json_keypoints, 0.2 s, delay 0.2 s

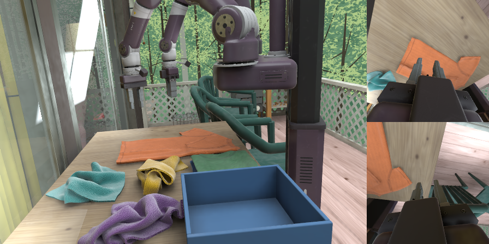R 404 -196 163, -1 0 -100, 64 -77 -1, 30. L 483 25 159, -1 1 -100, -71 -71 0, 30. Base. Camera -38 1046 373, 29 -92 -26, -96 -28 -8
{"right": {"points": [405.2, -196.5, 282.7, 388.0, -176.7, 162.9, 420.5, -215.3, 162.5]}, "left": {"points": [483.9, 24.4, 279.3, 465.2, 7.6, 159.3, 500.7, 43.3, 159.4]}, "base": [0.0, 0.0, 0.000]}

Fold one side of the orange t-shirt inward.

{"right": {"points": [385.2, -183.4, 260.9, 365.4, -163.7, 141.5, 400.8, -199.7, 140.4]}, "left": {"points": [494.6, 30.5, 257.5, 481.5, 11.0, 137.2, 506.9, 54.6, 137.9]}}
